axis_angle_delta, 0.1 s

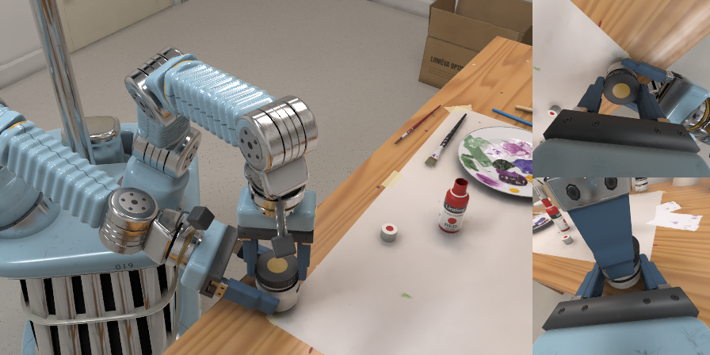R 545 371 25, 33 88 -34, 94 -35 0, 61. L 546 376 65, 1 1 -100, -23 -97 -1, 58. Camera 1075 300 683, -75 9 -65, 11 99 0

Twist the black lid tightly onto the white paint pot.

right position: -0.1 0.1 0.0; rotation: 0.38 -0.87 0.30 0.1; gripper: 5.2
left position: 0.1 0.0 -0.2; rotation: -0.71 -0.03 -0.70 0.6; gripper: 4.9
